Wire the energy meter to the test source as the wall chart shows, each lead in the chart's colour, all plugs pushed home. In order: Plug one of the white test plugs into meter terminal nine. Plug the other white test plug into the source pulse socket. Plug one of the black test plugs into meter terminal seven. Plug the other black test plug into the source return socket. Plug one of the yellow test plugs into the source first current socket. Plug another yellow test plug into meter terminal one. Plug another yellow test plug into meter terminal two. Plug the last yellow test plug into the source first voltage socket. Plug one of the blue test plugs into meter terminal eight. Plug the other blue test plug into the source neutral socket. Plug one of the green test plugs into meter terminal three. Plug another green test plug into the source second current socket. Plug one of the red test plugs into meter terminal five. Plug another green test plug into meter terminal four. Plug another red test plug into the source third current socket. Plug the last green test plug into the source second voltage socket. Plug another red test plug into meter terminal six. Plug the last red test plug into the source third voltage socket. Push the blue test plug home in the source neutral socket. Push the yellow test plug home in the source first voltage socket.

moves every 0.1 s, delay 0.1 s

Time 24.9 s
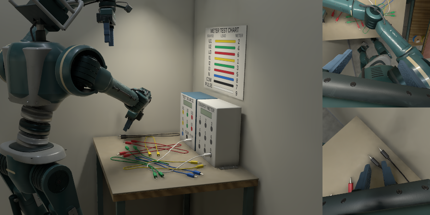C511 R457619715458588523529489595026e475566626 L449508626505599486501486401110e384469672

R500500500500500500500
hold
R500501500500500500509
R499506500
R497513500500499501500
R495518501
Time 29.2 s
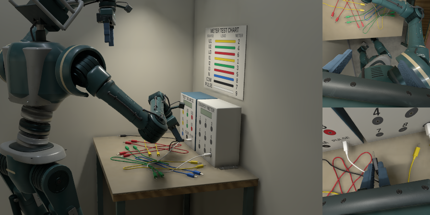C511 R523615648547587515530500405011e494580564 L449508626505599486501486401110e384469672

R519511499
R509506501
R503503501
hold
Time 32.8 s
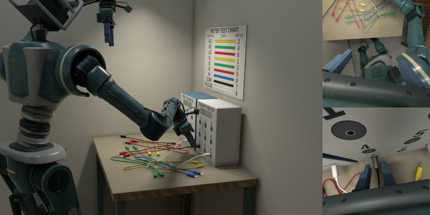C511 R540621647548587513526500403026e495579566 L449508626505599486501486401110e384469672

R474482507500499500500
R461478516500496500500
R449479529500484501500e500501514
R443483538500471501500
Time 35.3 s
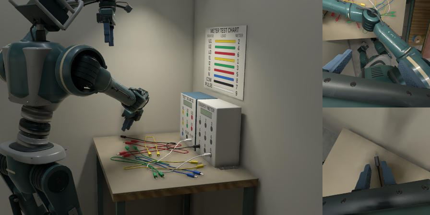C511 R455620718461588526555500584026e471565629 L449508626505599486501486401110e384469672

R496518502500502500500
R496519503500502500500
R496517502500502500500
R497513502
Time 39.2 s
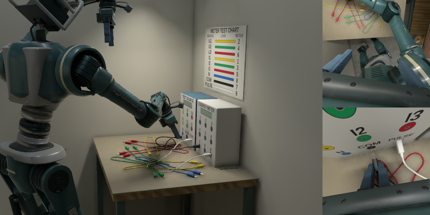C511 R524621685546588513526500404011e488576604 L449508626505599486501486401110e384469672

hold
hold
R501500502500501499500
R503499503
R506499504
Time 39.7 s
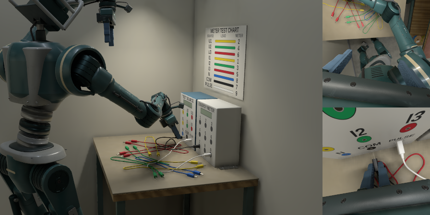C511 R524621686546588513526500403011e488576604 L449508626505599486501486401110e384469672

R508500502
R509500503
R511500503
R513500504
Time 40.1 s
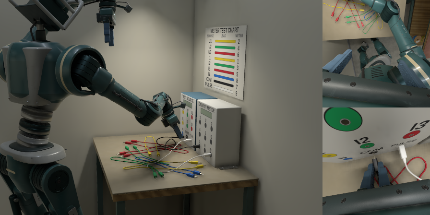C511 R527621687546588512526500403011e488575606 L449508626505599486501486401110e384469672

R514500504
R513500504
R513501503
R512500503
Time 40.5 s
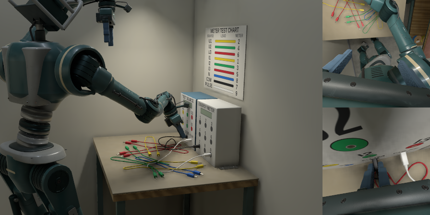C511 R530621688545588512526500403011e487573608 L448508626505599486501486401110e384469672

R511500503
R505500501
R499500500
R498500499
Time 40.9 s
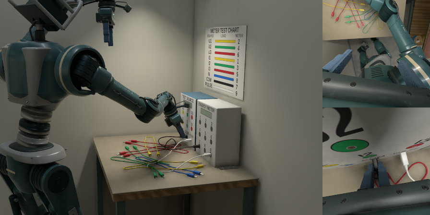C511 R530621688545588512526500403011e488573608 L449508626505599486501486401110e384469672

R498500499
hold
hold
R498500499500501500515
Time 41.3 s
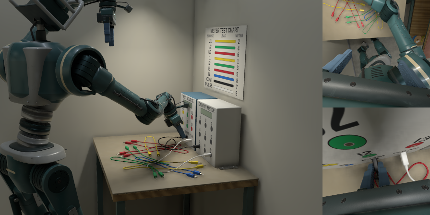C511 R530621688546588513526500403011e488574607 L449508626505599486501486401110e384469672

hold
hold
hold
R499500500
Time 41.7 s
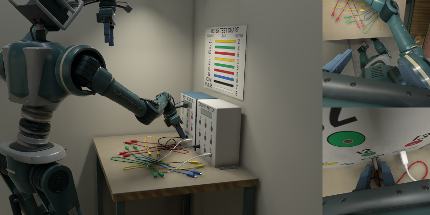C511 R530621688547588513525501403024e488574607 L449508626505599486501486401110e384469672

R496495498
R492489495
R488481484
R485475471500501500500
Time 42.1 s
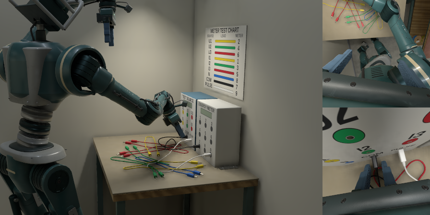C511 R528619687547588512525500403026e488574605 L449508626505599486501486401110e384469672

R490476456499506501500e515505463
R496481444499510502500e515503458
R503488437499513503500
R508494436499515504500
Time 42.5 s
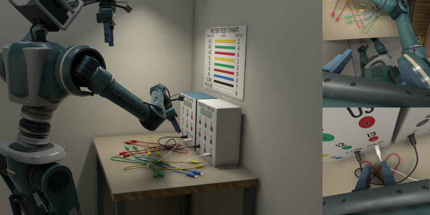C511 R524609669547588509518501402026e494577590 L449508626505599486501486401110e384469672

R512500435499517504500
R514505436499517503500
R515511438500516503500
R515515445500514503500e500495455
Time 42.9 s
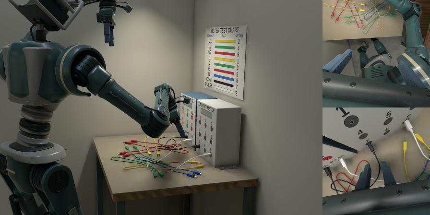C511 R528609642543590498494500400026e496578570 L449508626505599486501486401110e384469672

R513519456500510502500
R510521469500506501500
R506518482
R503513492
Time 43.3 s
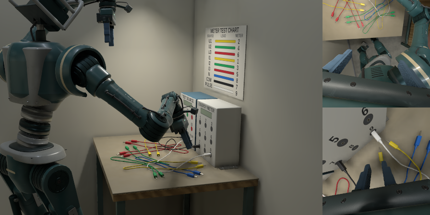C511 R533617623539592493479501402026e495576554 L449508626505599486501486401110e384469672

R501507498
hold
hold
hold
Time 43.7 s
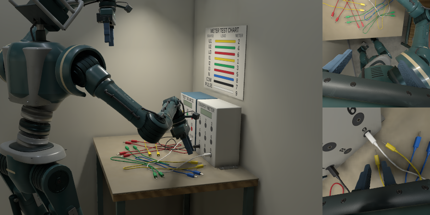C511 R534620620539592492479501402026e494577552 L449508626505599486501486401110e384469672

R501506499500501500500
R503512499
R504518498500501500500
R505520497500501500500
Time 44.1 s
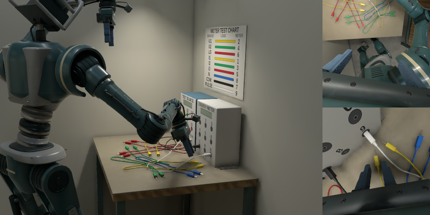C511 R535624620539592492478501403026e494577552 L449508626505599486501486401110e384469672

R505518497500501500500
R504513499500501500500
R502508500
R501504500
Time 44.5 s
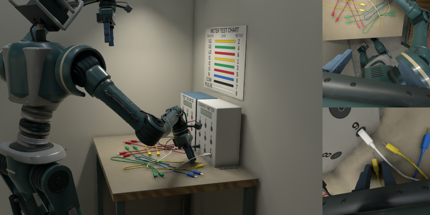C511 R537631619539592491476500403026e492579552 L449508626505599486501486401110e384469672

hold
hold
R500501499500501500474
hold
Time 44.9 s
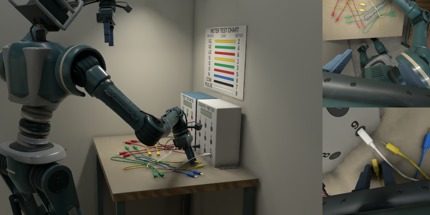C511 R537631619539592491476500403025e492580552 L449508626505599486501486401110e384469672

hold
hold
hold
hold
R497494500
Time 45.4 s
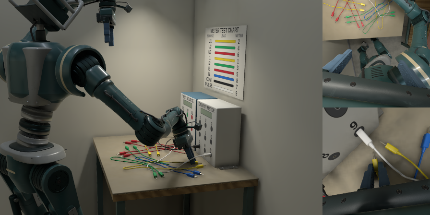C511 R537631619539592490475500403011e492580552 L449508626505599486501486401110e384469672

R492486500
R484472501
R475461504
R468453511499499500500e507494509
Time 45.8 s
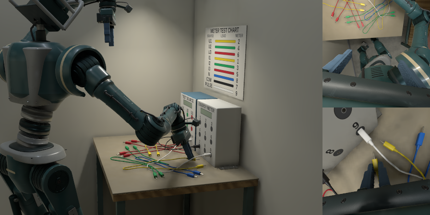C511 R534627619539592491475501403011e493579551 L449508626505599486501486401110e384469672

R464451519499497500500e509495521
R463455529500494501500e514491530
R463461537500491501500e521480536
R465466544500488501500e524470542
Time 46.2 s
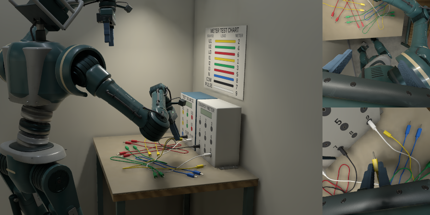C511 R518605627539592493480501402011e497576558 L449508626505599486501486401110e384469672

R466470552500484501500e519468549
R469477558500482501500e512469553
R473484564500481501500e508466555
R481492567500483501500e502466554
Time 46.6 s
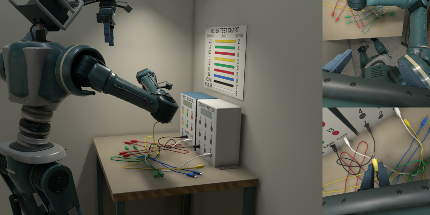C511 R504592648540592501502500400011e505563579 L449508626505599486501486401110e384469672

R489499569501485500500e493477551
R500507569501489500500e485489548
R511516565501493500500e479498545
R524524558e478500539
